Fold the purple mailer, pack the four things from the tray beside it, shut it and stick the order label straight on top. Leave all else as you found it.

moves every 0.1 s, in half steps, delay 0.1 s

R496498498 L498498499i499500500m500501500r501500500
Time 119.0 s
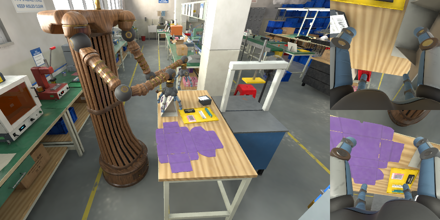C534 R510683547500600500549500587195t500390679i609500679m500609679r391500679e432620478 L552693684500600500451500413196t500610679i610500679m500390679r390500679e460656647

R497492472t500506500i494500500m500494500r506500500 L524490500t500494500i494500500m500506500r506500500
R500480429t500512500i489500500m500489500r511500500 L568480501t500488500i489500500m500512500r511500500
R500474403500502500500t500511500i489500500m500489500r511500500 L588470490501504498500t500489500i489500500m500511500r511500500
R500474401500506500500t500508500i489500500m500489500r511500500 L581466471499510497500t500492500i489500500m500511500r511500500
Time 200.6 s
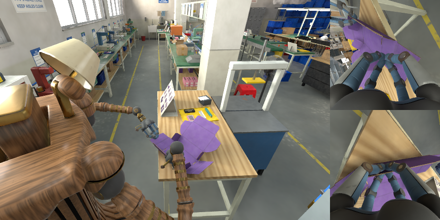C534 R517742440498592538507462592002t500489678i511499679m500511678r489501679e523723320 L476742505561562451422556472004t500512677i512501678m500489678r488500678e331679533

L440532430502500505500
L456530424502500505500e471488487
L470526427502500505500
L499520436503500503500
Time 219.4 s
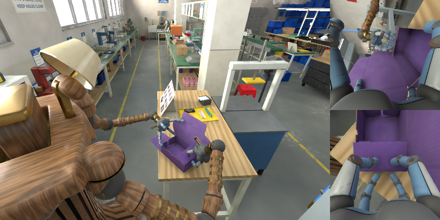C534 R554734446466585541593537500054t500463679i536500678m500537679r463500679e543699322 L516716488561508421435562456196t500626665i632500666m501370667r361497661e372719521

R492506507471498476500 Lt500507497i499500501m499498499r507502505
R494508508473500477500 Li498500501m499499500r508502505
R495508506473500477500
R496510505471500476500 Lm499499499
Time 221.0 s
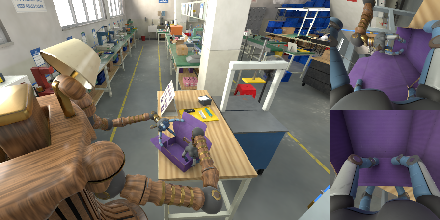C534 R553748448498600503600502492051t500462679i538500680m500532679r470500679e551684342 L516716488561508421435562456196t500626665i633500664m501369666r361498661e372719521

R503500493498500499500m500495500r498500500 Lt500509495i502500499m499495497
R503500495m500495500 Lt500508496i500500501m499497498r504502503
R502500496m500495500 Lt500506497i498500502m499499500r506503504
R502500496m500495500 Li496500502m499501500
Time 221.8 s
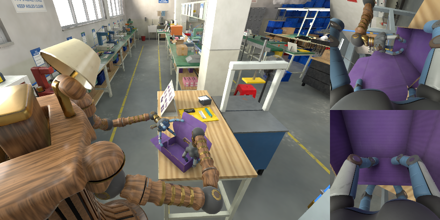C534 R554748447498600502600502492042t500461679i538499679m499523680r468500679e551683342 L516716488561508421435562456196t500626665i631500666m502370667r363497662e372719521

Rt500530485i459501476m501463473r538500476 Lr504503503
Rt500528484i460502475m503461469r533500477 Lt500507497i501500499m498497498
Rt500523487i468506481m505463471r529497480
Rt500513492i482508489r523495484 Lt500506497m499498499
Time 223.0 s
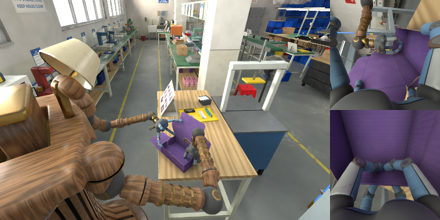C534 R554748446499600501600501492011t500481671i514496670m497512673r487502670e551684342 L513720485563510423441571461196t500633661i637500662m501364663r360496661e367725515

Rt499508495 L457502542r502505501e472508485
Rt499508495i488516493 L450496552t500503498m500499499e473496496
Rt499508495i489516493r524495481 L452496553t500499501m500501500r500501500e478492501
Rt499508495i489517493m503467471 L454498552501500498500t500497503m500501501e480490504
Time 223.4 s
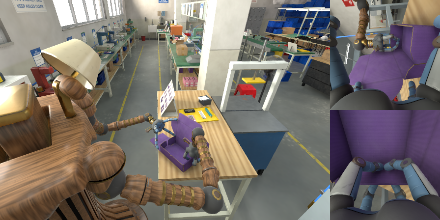C534 R554748447499600501600501492011t500481671i515496670m497511673r487502670e551683342 L504721495565507424447576462196t500641656i637500662m500361661r362501662e360725513

Rt499508495 L458490544t500492507i495500503m500506503r506499503e481488507
Rt499508495i489518493r525495480 L464470530t500492506i494500503m500506503e483484512
Rt499508495i490519493m503467470 L470454517t500494505i494500503e484480515
Rt499508496m503466470r525494480 L473448512t500496503i495500502m500505502r505499502e484480515
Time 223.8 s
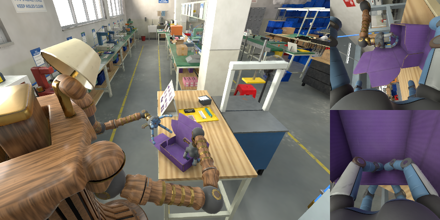C534 R554748447499600501600501492011t500481671i515496670m498511673r487502670e551683342 L496717504565507424448576462196t500633663i632500665m500367664r367501664e354722514

Rt498508495i490520493m503466469 L475454506499500502500i495500503m500505503r505500503e485482513
Rt498507495r525494479 L483474499497498505500t500496503i496500503m500505503r505500503
Rt498507496i491521494r526494479 L490488493496494509500t500496504i495500504m500505504r505500504
Rt498507496i491522494m503465468 L493494490496494509500t500496503i494500504m500506504r505500504
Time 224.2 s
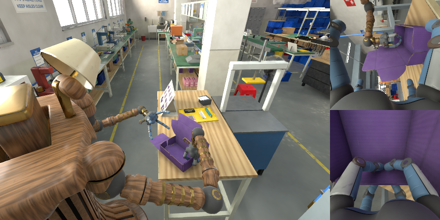C534 R554748447499600501600501492011t500481671i515496670m498511673r487501670e551683342 L491709505566508425446574460196t500628666i627500668m500372667r373500667e350719516

Rt498507496i491523494r526493478 L492496490496494509500t500496503i494500504m500506504r505500504
Rt498507496 L492496490495494511500t500495503i494500504m500505504r506500504
Rt498507496 L492494490495494511500t500496503i495500503m500504503r506500504
Rt498507496m503465467 L492494490495494511500t500497502i495500503m500505503r506500503
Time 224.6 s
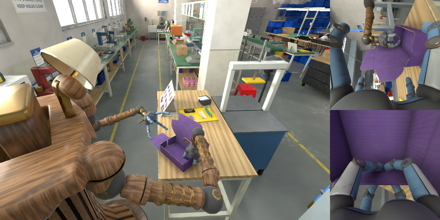C534 R554748447499600501600501492011t500481671i515496670m497511673r487501670e551683342 L490708504569511428442568455196t500623671i620500673m500379672r379500672e345718515

Rt498507496i492523494 L492496488495494511500t500497502i496500503m500506503r505500503
Rt498507496r527493477 L492496490496492509500t500496503i496500503m500505503r504500503
Rt498507496 L492494490496494509500i496500503m500504503r503500503e482486505
Rt498507496 L492494490495494511500t500496503i494500503m500503503r505500503
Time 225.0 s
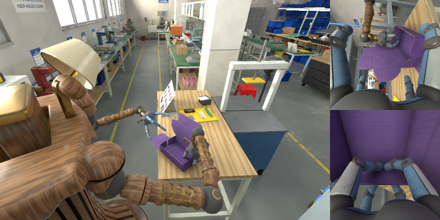C534 R554748447499600501600501492011t500481671i515496670m497511673r487501670e551683342 L489708502571514431440562450196t500619673i616500676m500384675r384500675e342716514

Rt498507496 L493494492495494511500t500495503i494500503m500505503r507500503
Rt498507497 L492494490496494509500t500495503i494500502m500507502r508500502
Rt498507497 L492496490496494509500t500496502i495500501m500508501
Rt497507496r528493476 L492494490495494511500t500496502i495500500m500505500r505500500
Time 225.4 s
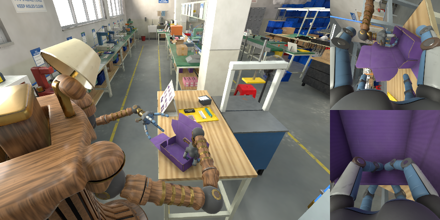C534 R554748447499600501600501492011t500481671i515496670m498511673r487501670e551683342 L487707500574517435438555444196t500613677i608500679m500391679r393500679e336713515

Rt497507496i492523495 L493494490497494512500t500496501i496500500m500505500r504500500
Rt497506496 L494494489498494510500t500495501i496500500m500505500r504500500
Rt497506496m504464466 L493496490496494509500t500495500i496500500m500505500r504500500
Rt497506496 L493494490495492511500t500495500i496500500m500505500r504500500
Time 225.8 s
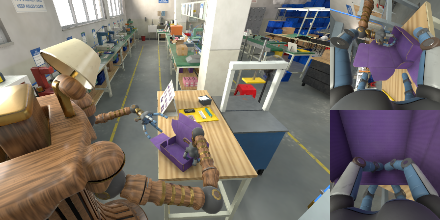C534 R554748447499600501600501492011t500481671i515496670m497511673r487501670e551683342 L486706499575521438436548440189t500607679i602500679m500399679r398500679e333709516

Rt497506496r528493475 L493494490495492511500t500496500i496500500m500505500r504500500e485472513
Rt497506496 L494496489495494511500t500496500i497500500m500505500r504500500
Rt497506497i493523495 L494496489495494511500t500496500i497500500m500505500r503500500
Rt497506497 L496496489496494509500t500496500i497500500m500505500r503500500
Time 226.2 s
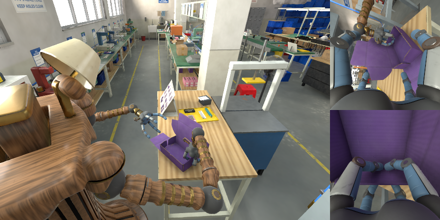C534 R554748447499600501600501492011t500480671i515496670m498511673r487501670e551683342 L485706497577525441436539434176t500601679i597500679m500405679r404500679e329703519

Rt497506497 L496496489496494509500t500496500i497500500m500505500r503500500
Rt497506497r529493475 L496496489495494511500t500496500i497500500m500505500r503500500
Rt497506497r529492474 L496496489495494511500t500496500i497500500m500505500r504500500
Rt497506497 L498496490497494512500t500496500i497500500m500505500
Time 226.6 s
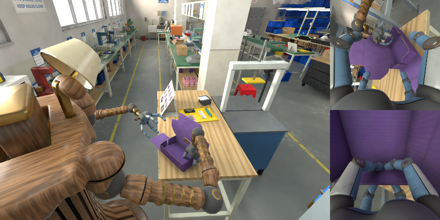C534 R554748447499600501600501492011t500480671i515496670m498511673r487501670e551683342 L484705496577529443436533430166t500596679i594500679m500410679r407500679e327699520

Rt497506497 L498496490498494510500t500496500i497500500m500505500r504500500
Rt497506497 L499496488496492509500t500496500i497500500m500505500r504500500
Rt497506497 L498498486494492508500t500496500i496500500m500505500r504500500
Rt497506497 L499498482492492507500t500496500m500505500r504500500
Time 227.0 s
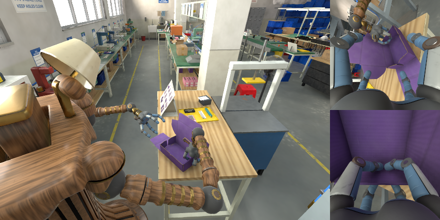C534 R554748447499600501600501492011t500480671i515496670m498511673r487501670e551683342 L484705494578534447438525425153t500590679i590500679m500417679r412500679e325692523

Rt496506497i494523496 L502498481492492507500t500496500i496500500m500505500r504500500e497478512
Rt496506497 L502500481493492506500t500496500i496500500m500505500r504500500e499476513
Rt496506497 L505502480493492506500t500496500i496500500m500505500r504500500e501480512
Rt496506496m504464465r529492473 L507502479493490506500t500497500i496500500m500505500r504500500
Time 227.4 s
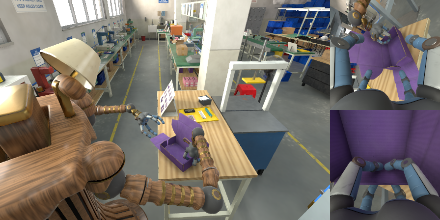C534 R554748447499600501600501492011t500480671i515496670m498511673r487501670e551683342 L484705491579534449441518421144t500586679i586500679m500422679r416500679e324688525

Rt496506496 L509502480493490506500t500497500i496500500m500505500r504500500
Rt496506497r529492474 L509504480493492506500t500496500i496500500m500505500r504500500
Rt496506497 L511504481493492506500t500496500i496500500m500505500r504500500
Rt496506497 L511504481493490506500t500496500i496500500m500505500r504500500
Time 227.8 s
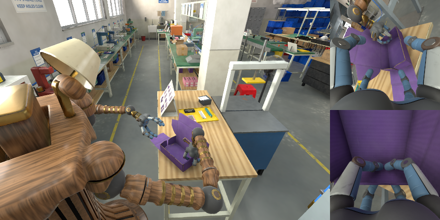C534 R554748447499600501600501492011t500480671i516496670m498511672r487501670e551683342 L486706487581535453447510416132t500580679i581500679m500429679r421500679e326682528

Rt496506497 L512504479493490506500t500496500i496500500m500505500r505500500e519464526
Rt496506497 L512504479492492507500t500496500i496500500m500505500r505500500e522462528
Rt496506497 L511504481492492507500t500496500i496500500m500505500r505500500e524468524
Rt496506497 L510504478493490506500t500495500i495500500m500505500r505500500e524476520
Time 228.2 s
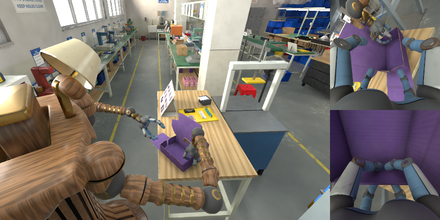C534 R554748447499600501600501492011t500480671i516496670m498511672r487501670e551683342 L489708483582537457453502412121t500575679i576500679m500435679r426500679e329674533

Rt496506497r529492473 L510504478493490506500t500495500i495500500m500505500r505500500e522492515
Rt496506497 L512502479491492505500t500495500i495500500m500505500r505500500e521512507
Rt496506497 L510502483494492504500t500495500i495500500m500505500r505500500e517522501
Rt496506497 Lt500495500i495500500m500505500r505500500
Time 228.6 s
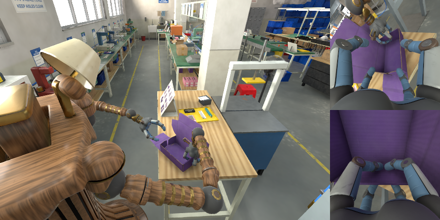C534 R554748447499600501600501492011t500480671i516496670m498510672r487501670e551683342 L492709480583538460459494409109t500569679i571500679m500440679r432500679e333676535

Rt496506497 Lt500495500i495500500m500505500r505500500
Rt496506497 Lt500495500i495500500m500505500r505500500
Rt496506497 Lt500495500i495500500m500505500r505500500
Rt496506497 Lt500495500i495500500m500505500r505500500
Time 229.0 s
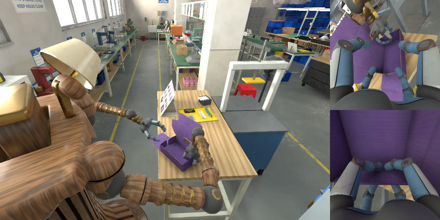C534 R554748447499600501600501492011t500480671i516496670m498510672r487501670e551683342 L492709479584538461460494409097t500563679i565500679m500446679r438500679e333676535

Rt496506497 Lt500495500i495500500m500505500r506500500
Rt496506497 L502500492497498503500t500495500i495500500m500505500r506500500
Rt496506497 L508504484494494504500t500495500i494500500m500505500r506500500
Rt496506497 L511504481493492506500t500495500i494500500m500505500r506500500
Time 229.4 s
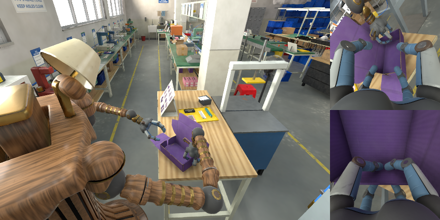C534 R554748447499600501600501492011t500480671i516496670m498510672r487501670e551683342 L492709478584539461461492408085t500556679i559500679m500452679r445500679e333680533

Rt496506498 L511504481493490506500t500495500i494500500m500505500r506500500
Rt496506497 L512504479493490506500t500495500i494500500m500505500r506500500
Rt496506497m504464464r530492472 L512504479493492506500t500495500i494500500m500505500r506500500
Rt496506497 L512502479492492507500t500495500i494500500m500505500r506500500e527544488
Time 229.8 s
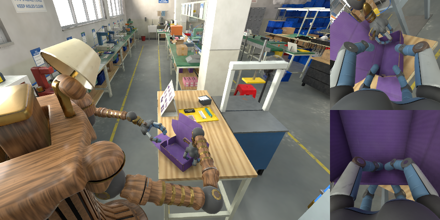C534 R554748447499600501600501492011t500480671i516496670m498511672r487501670e551683342 L495711474585540465468485406072t500550679i552500679m500458679r452500679e337694529

Rt496506497r529491473 L514504480492490507500t500495500i494500500m500505500r506500500e528546487
Rt496506497 L513504482493490506500t500495500i494500500m500505500r506500500
Rt496506497 L511504481493490506500t500495500i494500500m500505500r506500500
Rt496506497 L511504481493490506500t500495500i494500500m500505500r506500500
